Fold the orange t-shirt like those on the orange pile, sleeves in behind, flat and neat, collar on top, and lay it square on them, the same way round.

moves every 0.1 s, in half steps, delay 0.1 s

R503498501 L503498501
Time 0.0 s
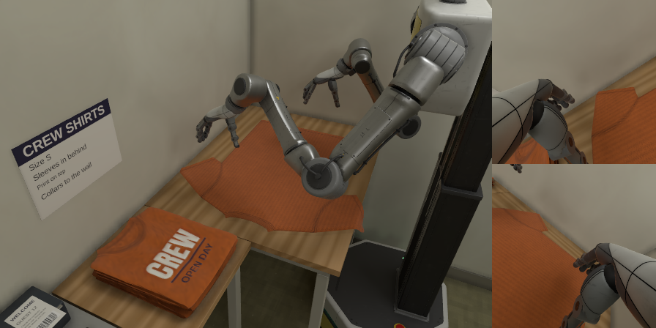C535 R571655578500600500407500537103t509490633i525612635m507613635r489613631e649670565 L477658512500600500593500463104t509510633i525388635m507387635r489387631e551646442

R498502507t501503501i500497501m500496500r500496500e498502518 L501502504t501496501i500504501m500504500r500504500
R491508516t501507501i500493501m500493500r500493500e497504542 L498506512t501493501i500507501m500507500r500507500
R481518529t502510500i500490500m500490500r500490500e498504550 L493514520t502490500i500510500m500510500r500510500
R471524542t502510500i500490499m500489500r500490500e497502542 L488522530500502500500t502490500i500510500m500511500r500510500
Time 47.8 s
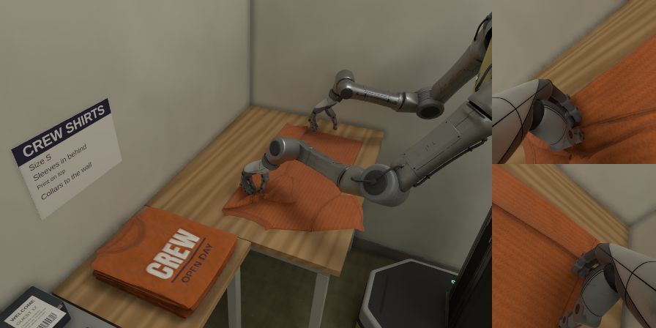C535 R586703615522597490412525540075t511505634i525596635m507597635r489597632e681659585 L507711513505600498591495458012t516464634i525436635m507435635r489435631e589650440

L489498505
L493498503
L496498502i500498501
hold
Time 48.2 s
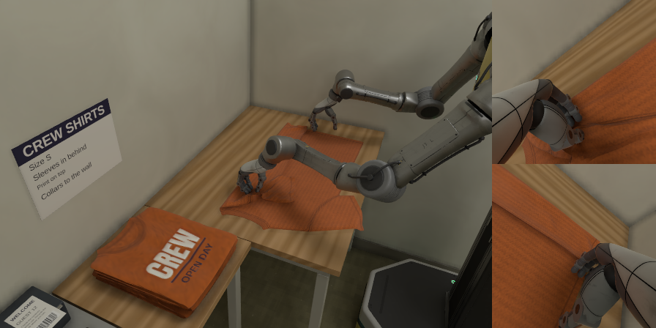C535 R586703615522597490412525540075t511505634i525596635m507597635r489597632e681659585 L505711514505600498591495458012t516464634i525435635m507435635r489435631e588649442

hold
L502500499
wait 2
R501496488498498501500
R498492477499494503500 Li500499500
R496488464503490505500
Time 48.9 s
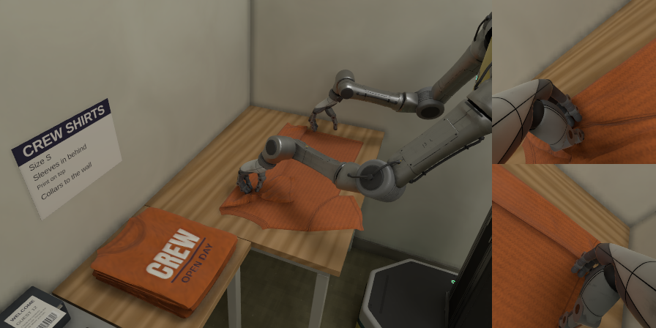C535 R586703613522597490411524539075t511505634i525596635m507597635r489597632e681659585 L505711514504600498591495458013t516464634i525435636m507435635r489435631e588649442

R496486453503488507500
R496484440502484508500
R493482428502480508500
R491482420502478510500
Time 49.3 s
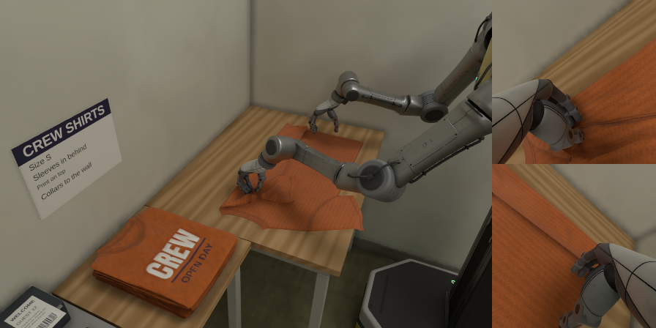C535 R584700601517598494406518528075t511505634i525596635m507597635r489597632e684662581 L505711514504600498591495458013t516464634i525435636m507435635r489435631e588649443

R489484415503478512500
R484488410501478511500
R483494408500478509500
R483498408501478506500
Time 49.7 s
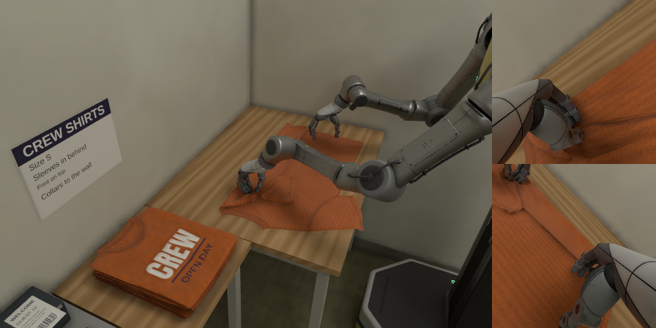C535 R581698583510599498401510513075t511505634i525596635m507597635r489597632e685664575 L505711514504600498591495458013t516464634i525435636m507435635r489435631e588649443

R481500407500480504500 Li500499500
R480500406497480504500
R479500404497480504500e478502482
R478502402500480504500e476494505
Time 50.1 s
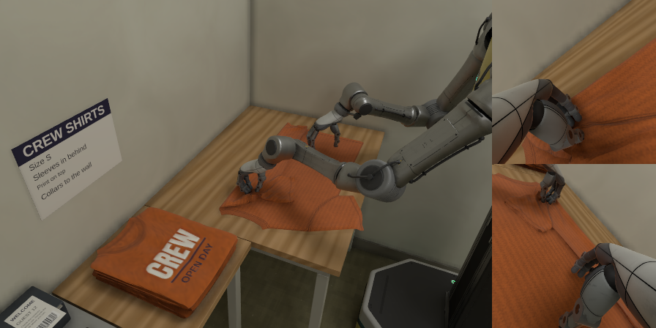C535 R576698563507600499400507498075t511505634i525596635m507597635r489597632e682666569 L505711514504600498591495458013t516464634i525435635m507435635r489435631e588649443

R478504402500480504500e470492507
R475504401498480505500e464488513
R475504401497480504500e461488505
R474506402497480504500e452484507
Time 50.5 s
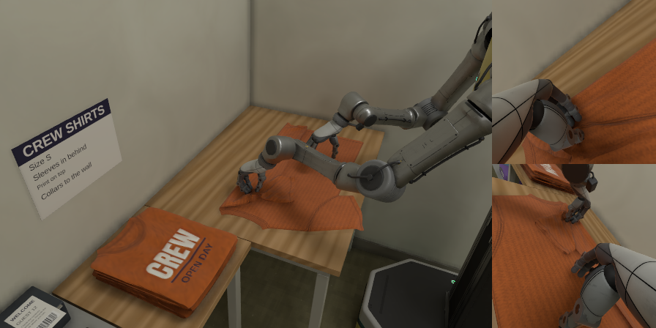C535 R571699542505600501402505483075t511505634i525596635m507597635r489597632e675664571 L505711514504600498591495458013t516464634i525435635m507435635r489435631e588649443

R474508402497480504500e448478511
R475510404498480505500e443476509
R474510406498480505500e437474507
R474510413497482504500e443478491
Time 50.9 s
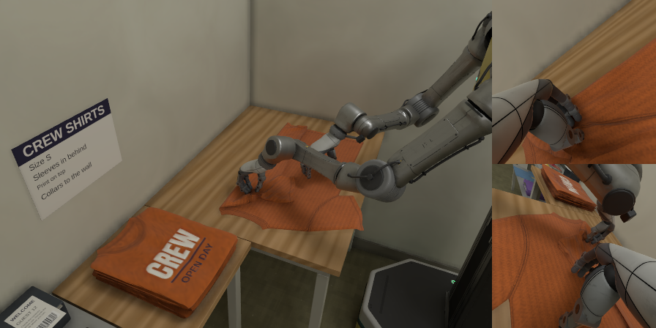C535 R565701521502600501405502469075t511505634i525596635m507597635r489597632e663659572 L505711514504600498591495458013t516464634i525435635m507435635r489435631e588649443

R475512423497484504500e454486473
R478520435497488504500
R483526446
R488530459498498501500
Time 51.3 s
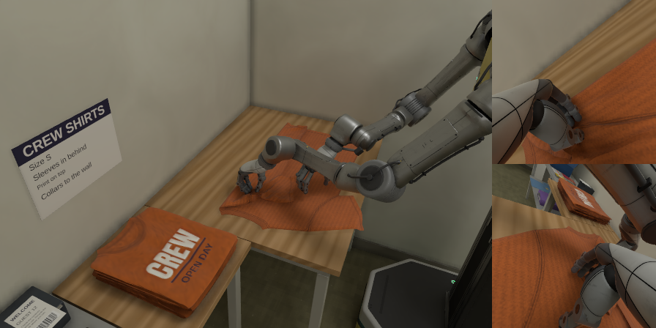C535 R560706506501600500408500461075t511505634i525596635m507597635r489597632e656658565 L505711514504600498591495458013t516464634i525435635m507435635r489435631e588649443

R492530473
R496520486
hold
hold
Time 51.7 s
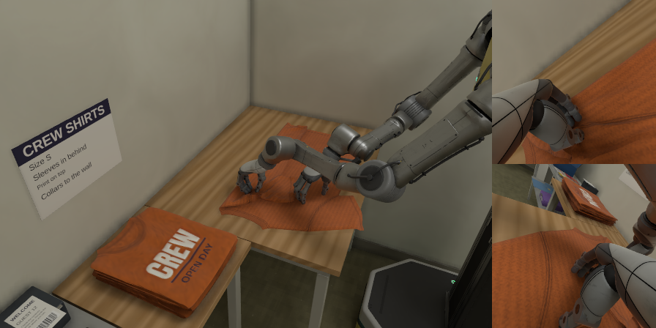C535 R558711502501600499408500460075t511505634i525596635m507597635r489597632e655658560 L505711514505600498591495458013t516464634i525435635m507435635r489435631e588649443

Lm500499501
hold
Li501500500
hold
R502498504 Lm499499500
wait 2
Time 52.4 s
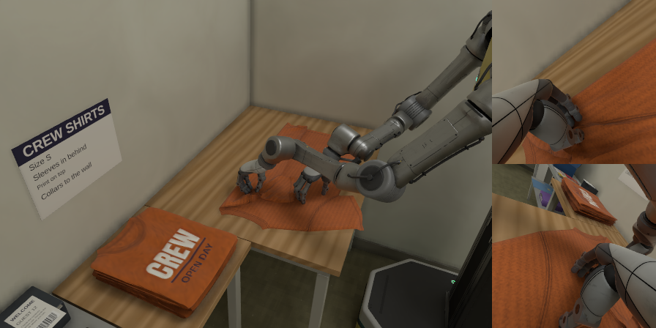C535 R558710503500600499408500460075t511505634i525596635m507597635r489597632e655658561 L505711514504600498591495458013t516464634i525435635m506435635r489435631e588649443

Li499499500m500499500
hold
R503500501 Lm501499500
R503502501 Li500500501
R503504501
R502504499
R502502499
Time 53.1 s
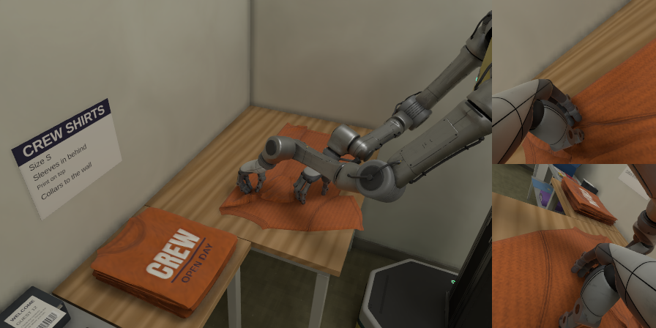C535 R558711503500600499408500460075t511505634i525596635m507597635r489597632e655658560 L505711514504600498591495458013t516464634i525435636m507434635r489435631e588649443

hold
R503502501 Lm500500501
R503504501t500502500i500498500m500499500r500498500
R503504501t500506500i500495500m500498500r500494500 Lt500499499
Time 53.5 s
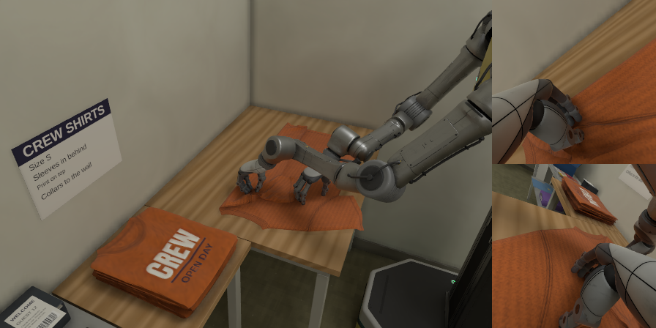C535 R558712503500600499408500460075t511505634i525596635m507596635r489597632e655658560 L505711514504600498591495458013t516464634i525435636m507434635r489435631e588649443

R503504501t500510500i500493500m500496500 Li500499500
Rt500508500i500495500r500495500
R503506501t500505500m500496500r500496500 Li500499499
Ri500498500m500496500r500495500 Lm500500499
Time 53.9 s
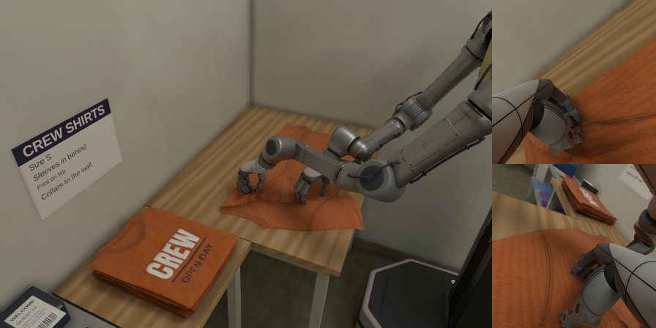C535 R558712503500600499408500460065t512511634i525591635m507594635r489590632e655658560 L505711514504600498591495458013t516464634i525435635m507434636r489435631e588649443

Rt500501499 Lt500500501
Lt500501500m500501499
Rt500501500r500498500 Lt500496499i500502500m500503500r500504500
Ri500498500m500497500 Lt501490497i499505499m500504499r500505500
Lt501487496i499507498m500504499
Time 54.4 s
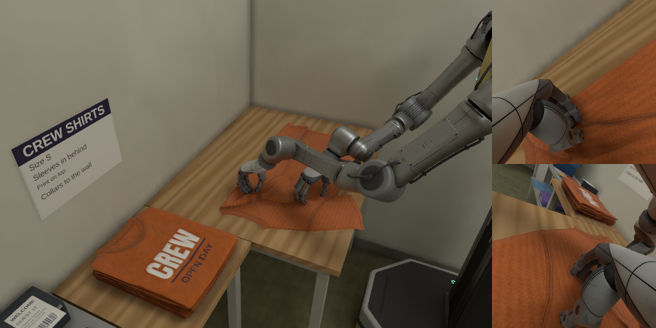C535 R558712503500600499408499460064t512510634i524590635m507592635r489585632e655658560 L505711514504600498591495458008t517461633i525436635m507437635r489438631e588649443

Lt500491497m500503499r500503500
Ri500499500m500498501 Lt499498500i500501500
Rt500501500 Lt499503501i500499500m500501500
Lt499504502i500499501r500501500
Li501498501m500500501r500501500
Rr500499500 Lt499504501
Lr500502500
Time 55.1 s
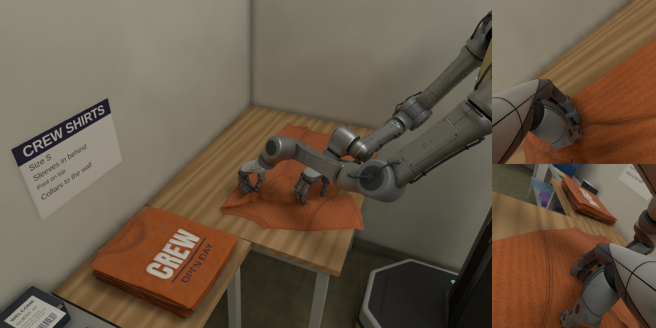C535 R558712503500600499408499460063t512510634i524589635m507591635r489584632e655658560 L505711514504600498591495458003t517459633i525438634m507439635r489442631e588649443

hold
Lt499502501
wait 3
L498498501
L495498503
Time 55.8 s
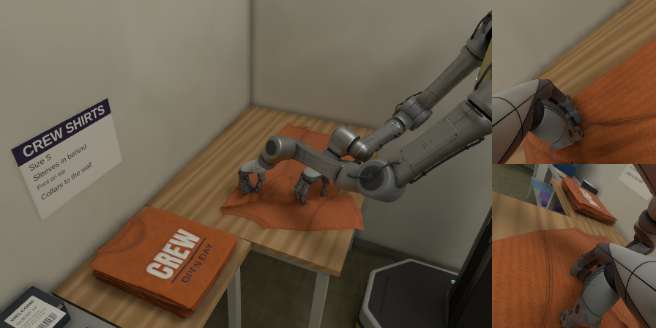C535 R558712503500600499408499460063t512510634i524589635m507591635r489584632e655658560 L504711514504600498591495458005t517460634i525438634m507439635r489443631e588649443

L491498504
L487498506t500501500i500499501
L486498507
L486498509
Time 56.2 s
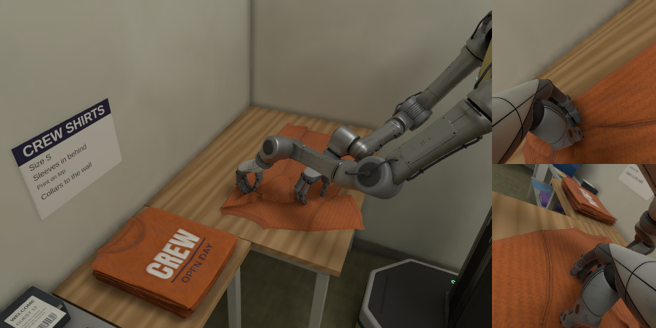C535 R558712503500600499408499460063t512510634i524589635m507591635r489584632e655658560 L502711515505600498591495458006t517462634i525438635m507440635r489443631e587647445

L487498506
L487498506
L486498507
L487498506
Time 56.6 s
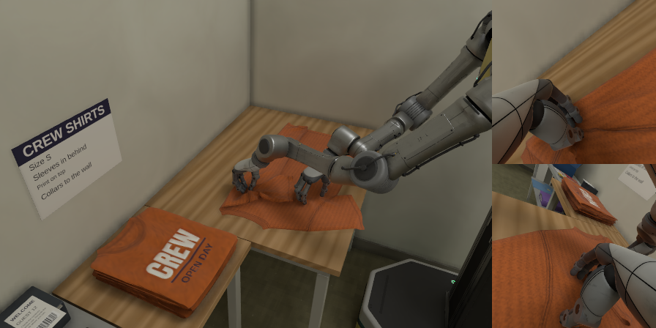C535 R558712503500600499408499460063t512510634i524589635m507591635r489584632e655658560 L499711516505600498591495458006t517462634i525438635m507440635r489443631e585645448

L489498505
L493498503
hold
L501498502
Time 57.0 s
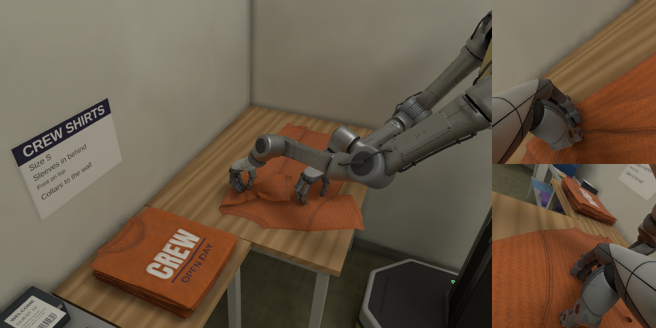C535 R558712503500600499408499460063t512510634i524589635m507591635r489584632e655658560 L496711517505600498591495458006t517462634i525438635m507440635r489443631e583643451

hold
hold
hold
hold
L504498503
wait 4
L498500501
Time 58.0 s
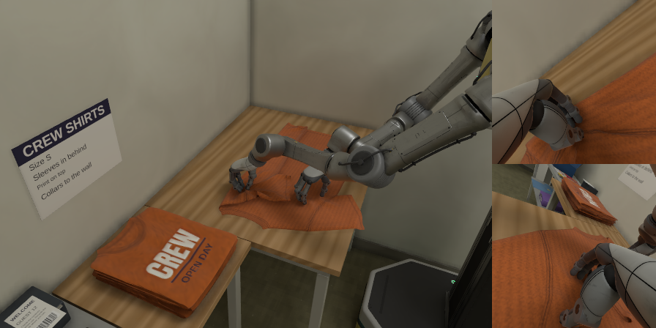C535 R558712503500600499408499460063t512510634i524589635m507591635r489584632e655658560 L496711517504600498591495458006t517462634i525438635m507440635r489443631e583643451

L493498503
L489498505
L486498504
L486498504
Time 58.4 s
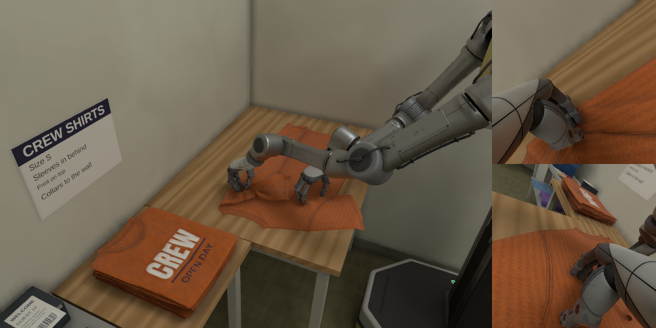C535 R558712503500600499408499460063t512510634i524589635m507591635r489584632e655658560 L494711518505600498591495458007t516462634i525438635m507440635r489443631e582641454

L485498505
L485498505
L486498504
L489498505
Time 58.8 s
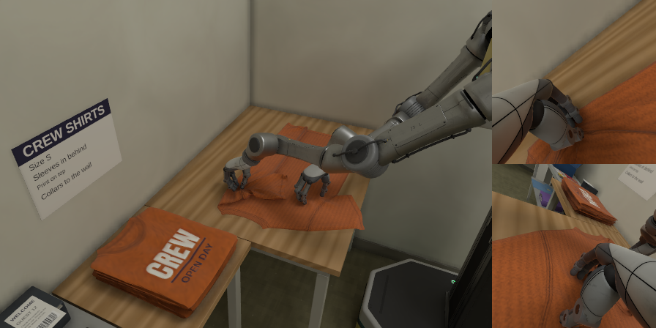C535 R558712503500600499408499460063t512510634i524589635m507591635r489584632e655658560 L490711519505600498591495458007t516462634i525438635m507440635r489443631e580638458

L493500503
L496498502
hold
hold
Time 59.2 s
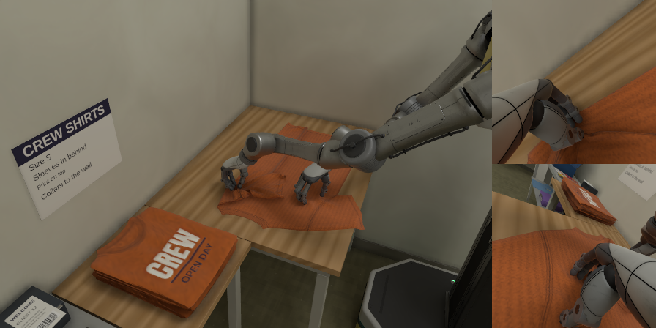C535 R558712503500600499408499460063t512510634i524589635m507591635r489584632e655658560 L489711520505600498591495458007t516462634i525438635m507440635r489443631e579636460

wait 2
L504486498
L505474496498500501500t500501500i500498500m500497500r500497500
L509462491t499504500i500495500m500494500r500491500
L514456487t499506500i500494500m500492500r500488500
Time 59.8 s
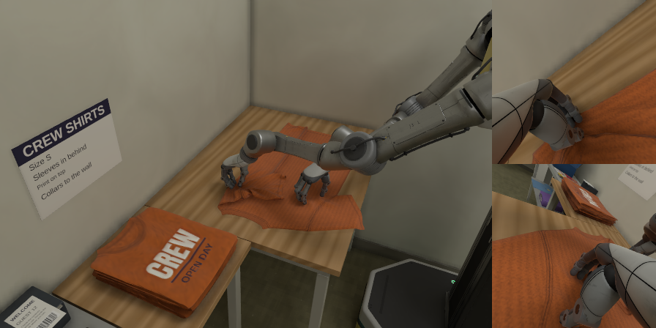C535 R558712503500600499408499460063t512510634i524589635m507591635r489584632e655658560 L490707519504600497591495458011t516463634i525436635m507437635r489440631e579638456

L517458479i500495500r500490500
L521462475
L523466465
L527468459e504512443
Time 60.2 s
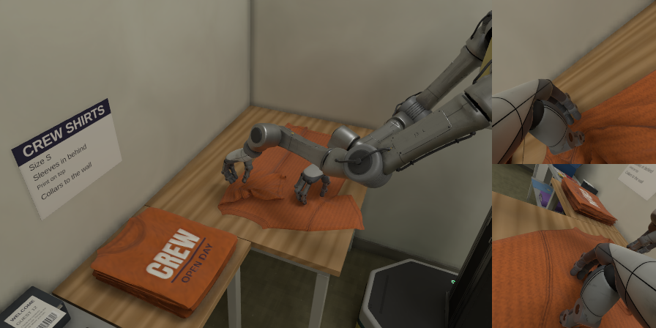C535 R558712503500600499408499460063t512510634i524589635m507591635r489584632e655658560 L493699513504600497591496458020t516468634i525431635m507431635r489430631e581642445

L532474452
L534480446
L529486453
L523492465
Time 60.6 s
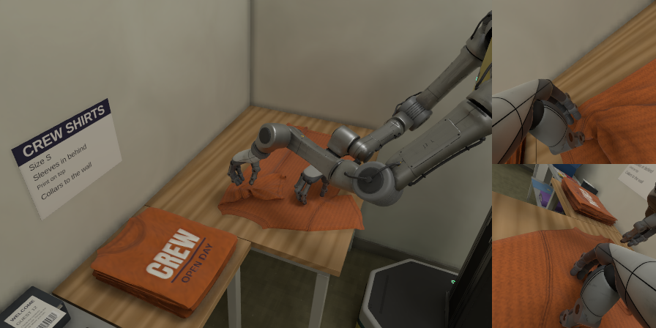C535 R558712503500600499408499460063t512510634i524589635m506591635r489584632e655658560 L500694503504600498591496458021t516468634i525431635m507431635r489430631e584645431

L514496482
hold
hold
hold
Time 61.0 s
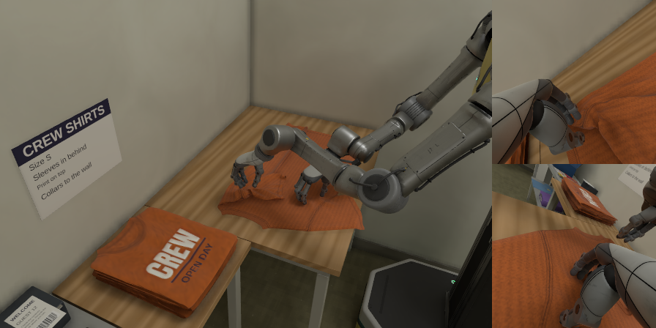C535 R558712503500600499408499460063t512510634i524589635m507591635r489584632e655658560 L501694500504600498591495458021t516468634i525431635m507431635r489430631e585646429

R505498502t500505500i500498500m500497500 L504498500t500502500i500498500m500497500r500498500
R505492502502500499500t501518498i500490499m500493499 L507498497t499506500i500494500m500494500r500495500
R504482503t503534494i499481498m500489498r500499500 L509496496t499506500i500494500m500494500r500494500
R503472501t504543487i499474495m500484497r500496500 L514494496
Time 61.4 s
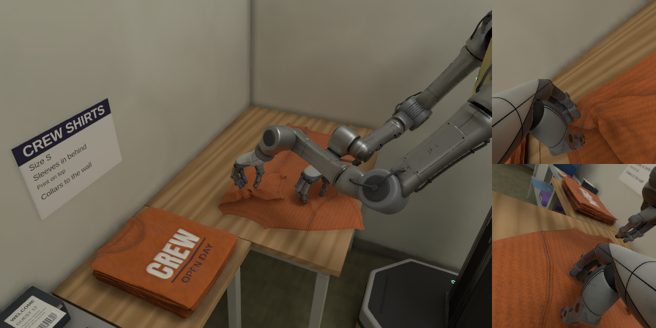C535 R558710503500600500408500460038t515527632i524579634m507584634r489584632e655658561 L502694500504600497591495458030t515473634i525426635m507426635r489425631e586646428

R504468503t503534487i499477494m500484497r500493500 L518492496i500498500
R506468504t501519492i499484495m500486498r500491499 L521494492
R509472509502502499500t495472510i501513504m500503503r500496499 L523494492502500499500
R507482506t494472510 L517496494
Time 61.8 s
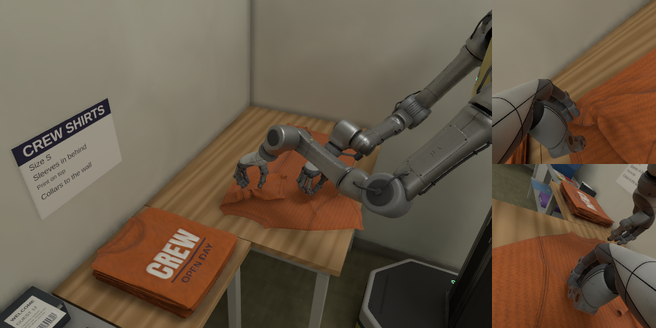C535 R559704504500600500408500461000t519551626i524564632m507569632r489575631e655658563 L505693498504600498591495458033t515474634i525424635m507424635r489423631e588648425

Rt495475508
hold
R503498501 L503498501
R508496507500502500500 L508496498
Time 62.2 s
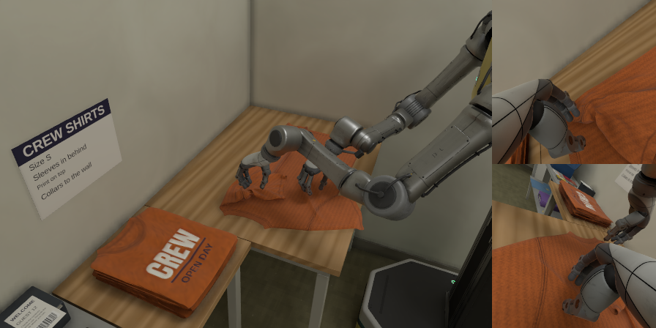C535 R559703504500600501408501461034t514526634i525576635m507576635r489576631e655658563 L506693498505600498591495458034t515474634i525424635m507424635r489423631e588648425

R518492516500504500500 L517494494
R530488526500508500500 L527492492501500502500
R538484533500510500500 L537492489
R549482543500512500500 L548490484
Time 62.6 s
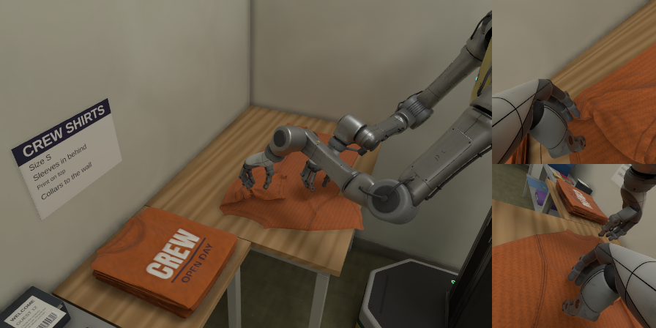C535 R564701509500600501406501466034t514525634i525576635m507576635r489576631e661660566 L511692496504600499591496458034t515474634i525424635m507424635r489423631e591650421

R556478553500516500500 L557490480501500502500
R564478561500518500500 L563490479
R570478564500520500500 L571492478
R572478568500520500500 L575492476501500502500
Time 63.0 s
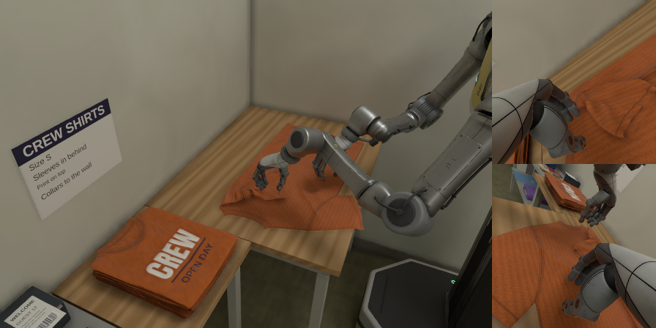C535 R577697521500600500402500478034t514525634i525576635m507576635r489576631e675663572 L524690492502600499591498458034t515474634i525424635m507424635r489423631e600654413

R572480568500520500500 L575494476
R572484568502520499500e573502532 L576496478
R570488569501522497500e572498530 L577496477498500501500
R570492569499522498500 L577496477501500502500
